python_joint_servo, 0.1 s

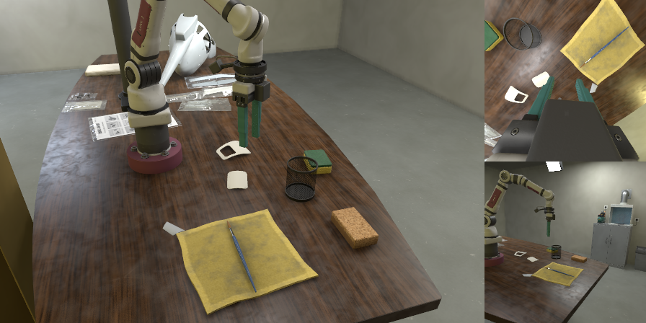R joints 58 21 95 -21 76 -32, 211 -338 220, 0 1 -100, -74 -67 -1, 44. Camera -9 -1053 603, 23 82 -52, 96 -27 0
arm.servo_j([1.017, 0.368, 1.659, -0.362, 1.322, -0.559])
arm.gripper.move(0.044)

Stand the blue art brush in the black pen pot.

arm.servo_j([1.077, 0.446, 1.649, -0.338, 1.231, -0.410])
arm.gripper.move(0.040)
